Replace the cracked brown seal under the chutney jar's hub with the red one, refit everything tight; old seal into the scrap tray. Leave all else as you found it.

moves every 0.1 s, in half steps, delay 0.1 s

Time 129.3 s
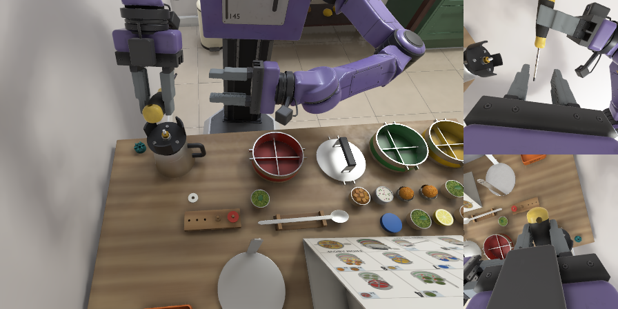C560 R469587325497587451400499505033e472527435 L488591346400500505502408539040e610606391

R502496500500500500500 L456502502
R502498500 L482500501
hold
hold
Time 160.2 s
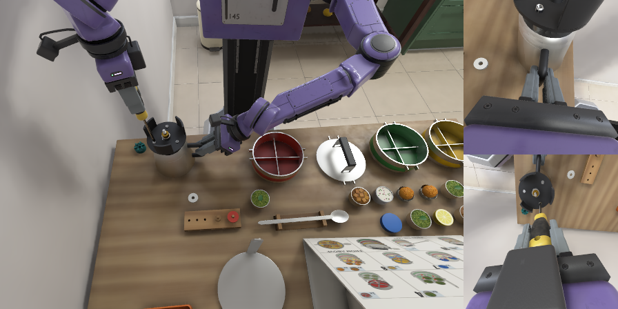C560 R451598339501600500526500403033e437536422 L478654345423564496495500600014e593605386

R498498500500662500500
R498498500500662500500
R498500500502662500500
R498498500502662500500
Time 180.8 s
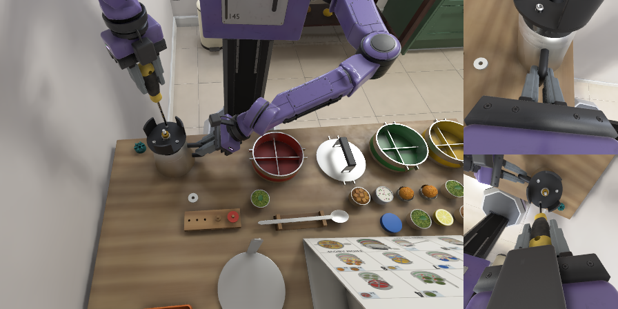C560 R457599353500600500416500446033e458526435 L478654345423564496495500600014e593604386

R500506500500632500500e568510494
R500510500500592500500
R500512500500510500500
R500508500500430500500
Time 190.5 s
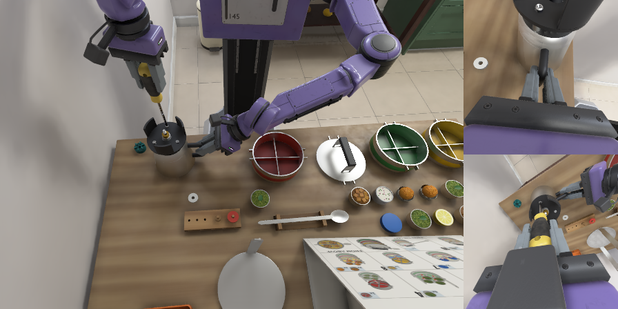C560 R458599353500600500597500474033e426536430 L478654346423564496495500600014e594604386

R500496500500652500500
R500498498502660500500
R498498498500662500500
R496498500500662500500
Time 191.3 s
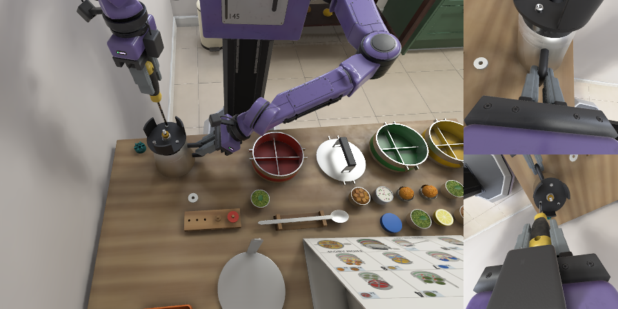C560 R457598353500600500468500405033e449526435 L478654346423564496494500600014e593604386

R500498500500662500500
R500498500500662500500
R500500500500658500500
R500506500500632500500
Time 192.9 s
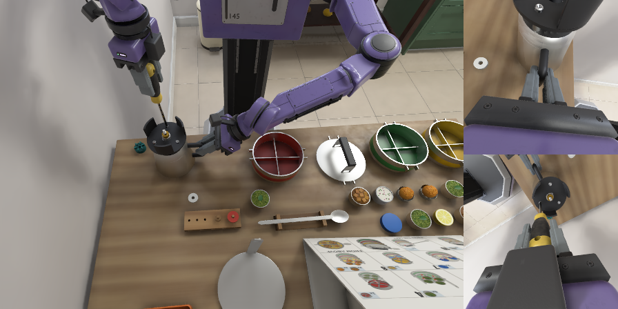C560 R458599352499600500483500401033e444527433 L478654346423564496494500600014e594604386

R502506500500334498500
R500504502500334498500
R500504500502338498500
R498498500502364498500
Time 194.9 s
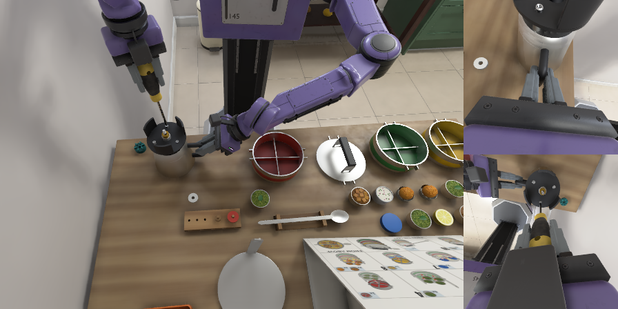C560 R457598353500600500406500466033e460525435 L478654346424564496494500600014e593604386

R500500500500564500500
hold
hold
hold
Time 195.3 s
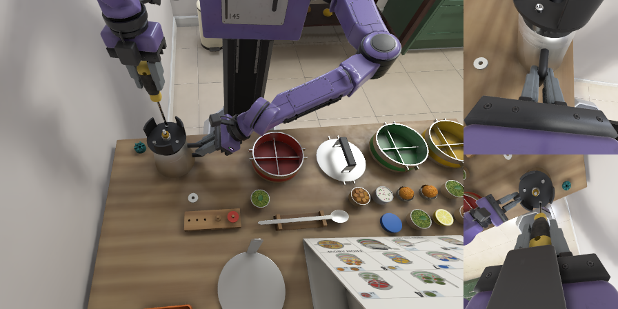C560 R457598353500600500401500515033e467526435 L478654346424564496494500600014e593604386

hold
R500506500500518500500
R500512500500526500500
R500512500500486500500
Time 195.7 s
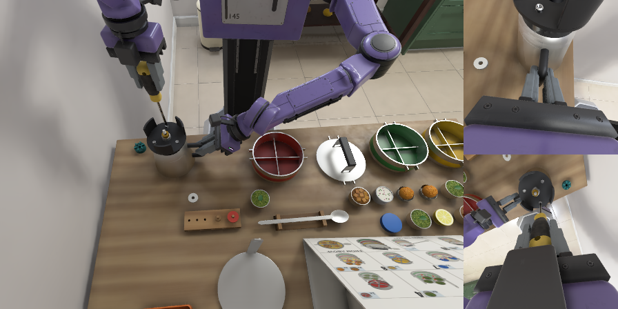C560 R457599353500600500402500519033e467526435 L478654346424564496494500600014e593604386

R500508500500424500500e472498499
R500506500500372500500
R500506500500346500500
R500506498500338500500
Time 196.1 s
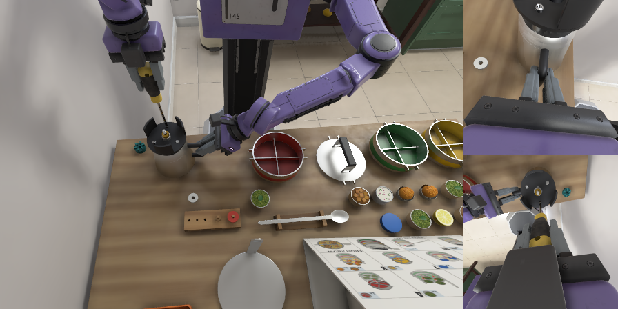C560 R457599353500600499402500482033e464526434 L478654346423564496494500600014e593604386

R500506498500336500500
R500506498500336500500
R500506498500336500500
R500506500500334500500
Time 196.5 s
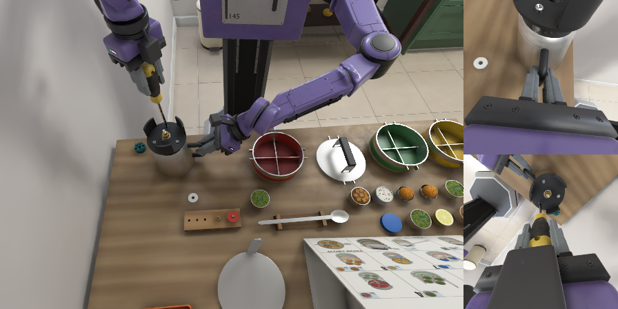C560 R458599353500600500452500412033e451526434 L478654346423564496494500600014e593604386

R500506500500334500500
R500504500500334500500
R500504500500336500500
R500504500500336500500
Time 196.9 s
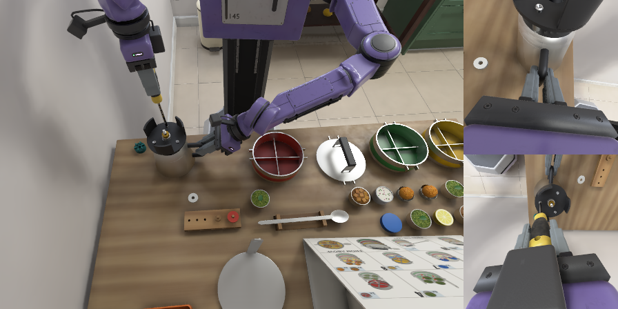C560 R458599353499600500539500408033e438529433 L478654346423564496494500600014e594604386

R498504500500340498500
R498498500500366498500
R498492500500406498500
R500492500500488498500
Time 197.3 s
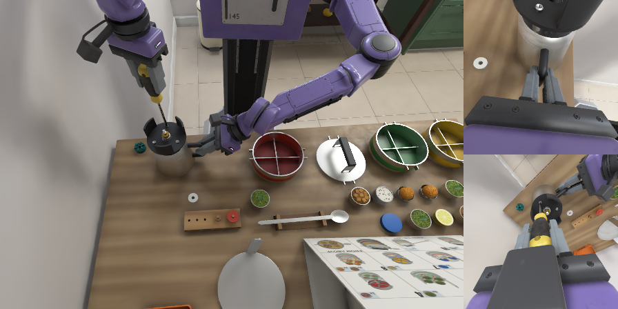C560 R458599353500600500594500466033e426536430 L478654346423564496494500600014e594604386

R500492500500568500500
R500494500500626500500
R500496500500652500500
R500498500500660500500
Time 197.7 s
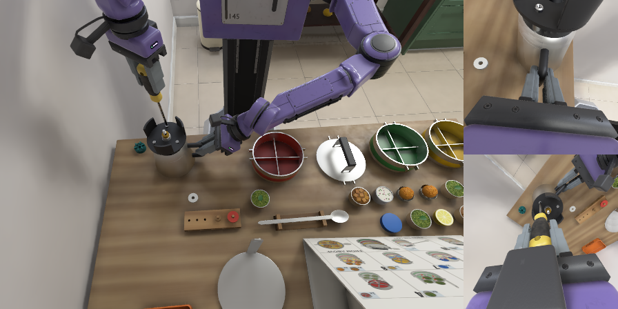C560 R458598353500600500578500438033e428534430 L478654346423564496494500600014e594604386

R498500500500662500500
R498500500502662500500
R498498500502662500500
R498498500502662500500
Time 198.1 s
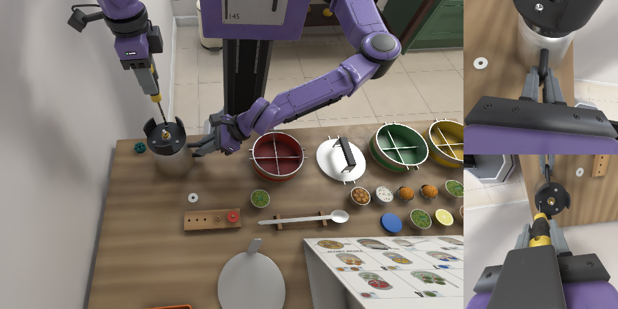C560 R457598353500600500501500400033e440528433 L478654346423564496494500600014e593604386

R498498500500662500500
R500500502500662500500
R500500502500662500500
R500498500500662500500
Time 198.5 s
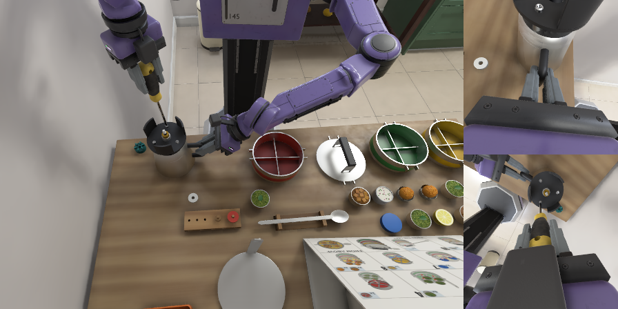C560 R457598353500600500422500437033e454526435 L478654345423564496494500600014e593604386

R500500500502658500500
R500506500500632500500
R500512500500592500500
R500512500500510500500
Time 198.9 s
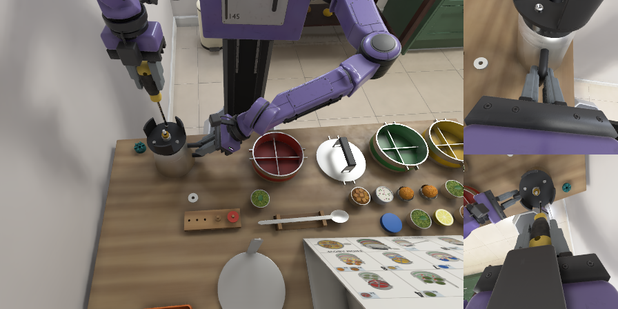C560 R457599353500600500401500514033e466526434 L478654345423564496494500600014e593604386

R500508500500430500500
R500506500500372500500e444494500
R500506500500346500500
R500506498500336500500
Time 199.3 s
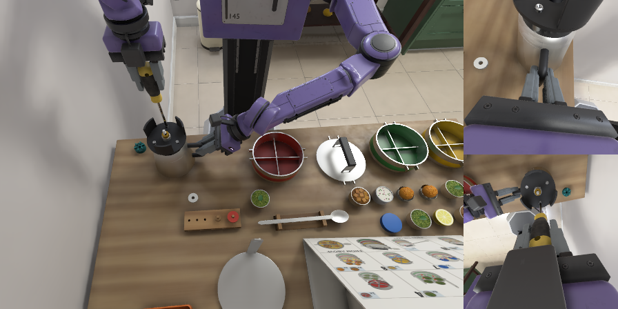C560 R457599353500600499401500483033e464526435 L478654346423564496494500600014e593604386

R500506498500334500500
R500506498502334500500
R500506498500334500500
R500506500500334500500
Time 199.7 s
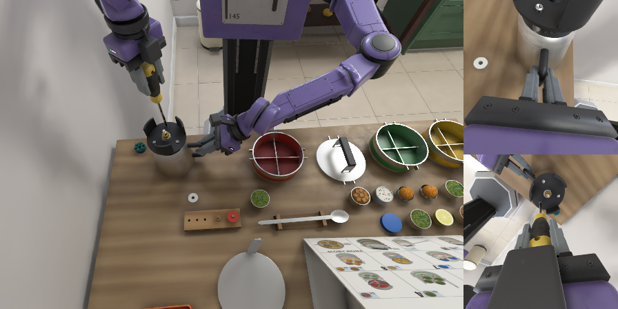C560 R458599352500600500451500413033e452526434 L478654346423564496494500600014e593604386

R500506500500334500500
R500506500500334498500
R500504500500334498500
R500504500502334498500
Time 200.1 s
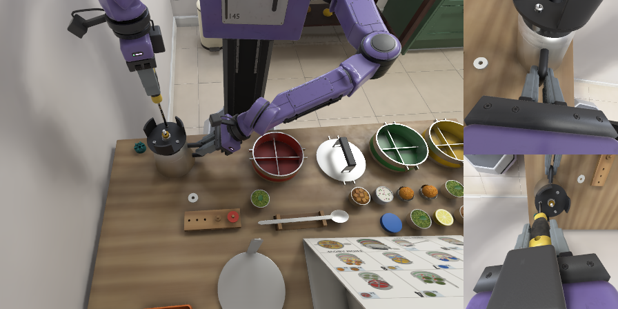C560 R458599353499600500538500407033e438529433 L478654346423564496494500600014e594604386

R500504500500342498500
R498504500500384498500
R498504500500432498500
hold
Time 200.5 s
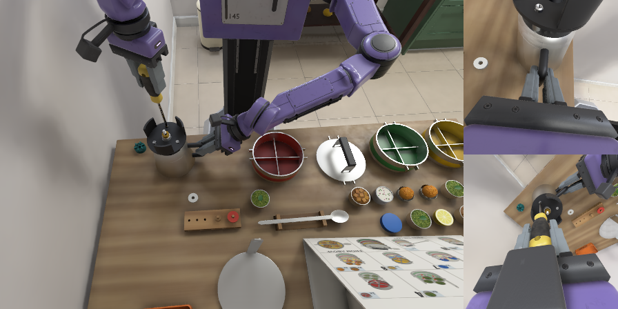C560 R458599353499600500592500461033e427535430 L478654346423564496494500600014e594604386

hold
hold
hold
R500498500500478500500
R500492500500470500500
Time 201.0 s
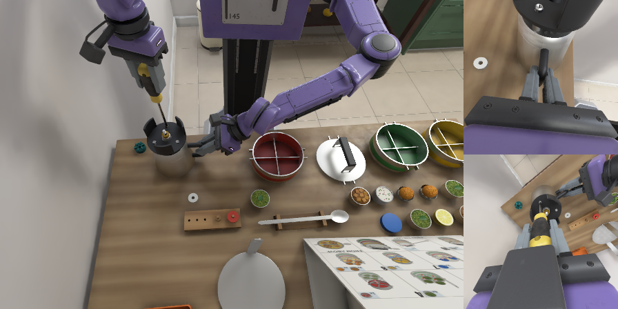C560 R458599353500600500594500467033e425536430 L478654346423564496494500600014e594604386

R500492500500512498500
R500492500500574498500
R500494500500628500500
R500496500502652500500
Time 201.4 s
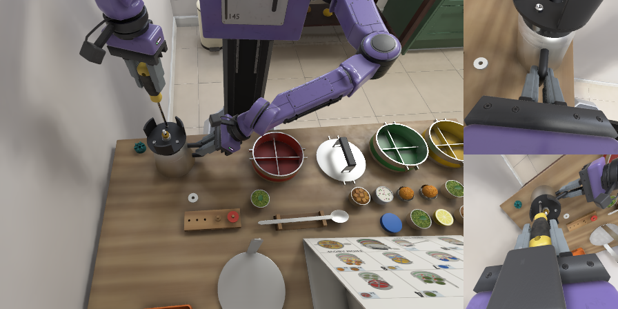C560 R458598353501600500593499464033e425536430 L478654345423564496495500600014e594604386

R500498498500660500500
R498498500500662500500
R498500500500662500500
R498498500500662500500
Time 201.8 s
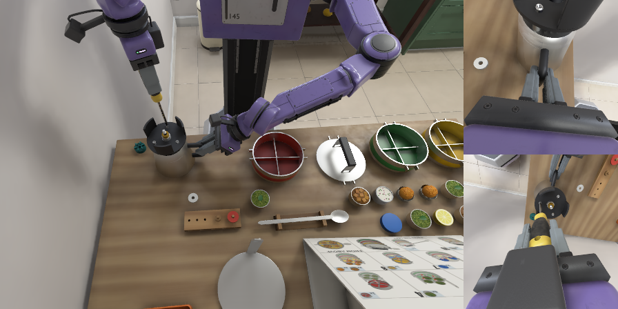C560 R458598352500600500534500406033e437529433 L478654346423564496494500600014e593604386

R498498500502662500500
R498498500502662500500
R498500500502662500500
R500500500500662500500
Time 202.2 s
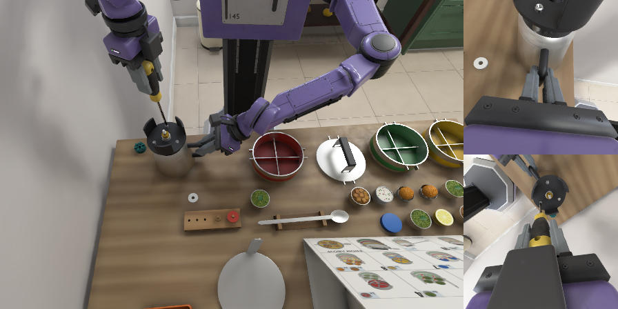C560 R457598353500600500448500415033e451526434 L478654346423564496494500600014e593604386

R500500502500662500500
R500500502500658500500
R500506500500632500500
R500510500500592500500
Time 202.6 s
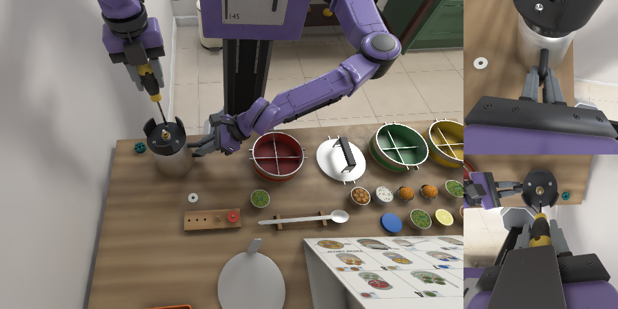C560 R457598353500600500401500487033e464526435 L478654346423564496494500600014e593604386

R500512500500510500500
R500508500500430500500e474496499
R500506500500372500500
R500506500500346500500
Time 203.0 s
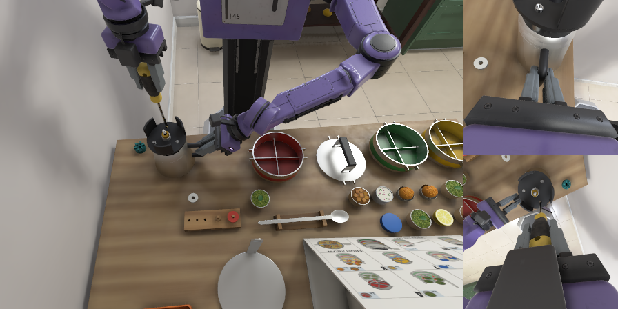C560 R457599353500600500401500512033e467526434 L478654346423564496494500600014e593604386

R500506500500338500500
R500506500500334500500
R500506500500334500500
R500506500502334500500
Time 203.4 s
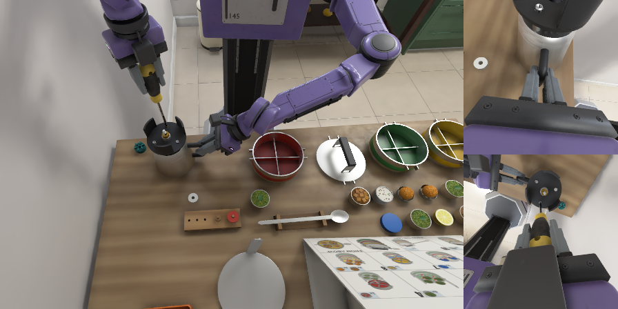C560 R457599353500600499425499434033e456525435 L478654346423564496494500600014e593604386

R498506500502334500500
R498506500502334500500
R498506500502334498500
R500506500500334498500
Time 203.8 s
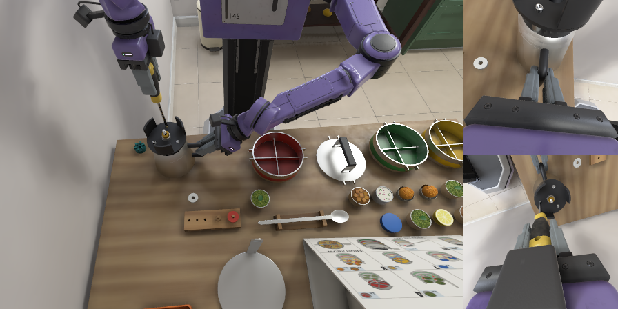C560 R458599353499600500505500400033e442528434 L478654346423564496494500600014e594604386

R500506500500334498500
R500506500500342500500
R498504500500384500500
R498504500502432498500
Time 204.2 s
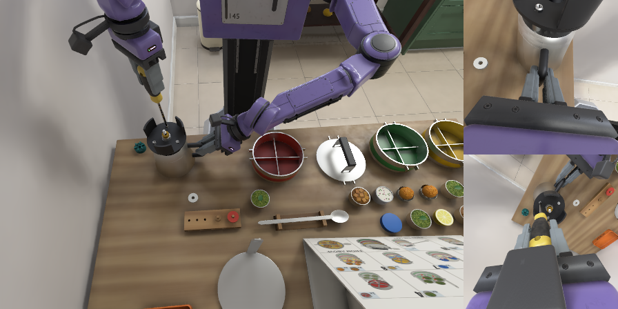C560 R458599353499600499581500441033e429534431 L478654346423564496494500600014e594604386

hold
hold
R500504500500496500500
hold
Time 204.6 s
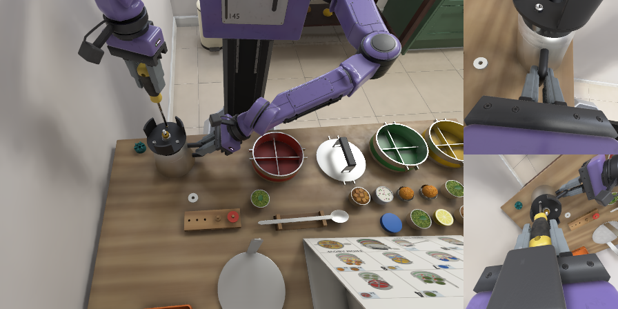C560 R457599353500600500594500467033e425536430 L478654346423564496494500600014e594604386

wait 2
R500500500
R500496500
R500488500
R502482498502506500500
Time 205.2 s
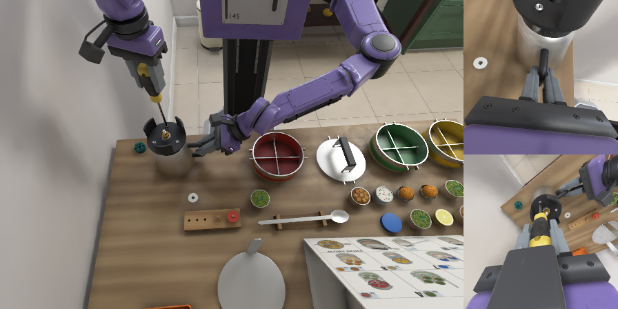C560 R457599353500600500594500467033e425536430 L478654346423564496494500600014e594604386

R510482496500546500500
R522488493500594500500
R535494481500632500500
R543496468500650500500
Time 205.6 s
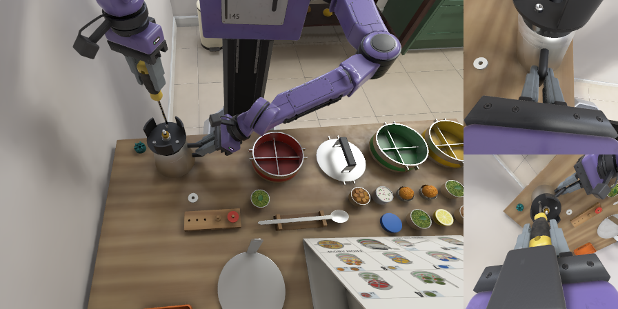C560 R459597352500600500587500450033e429534430 L478654346423564496494500600014e594604386

R540498453500654500500
R532500445500656500500
R518502449500656500500
R510506456500656500500
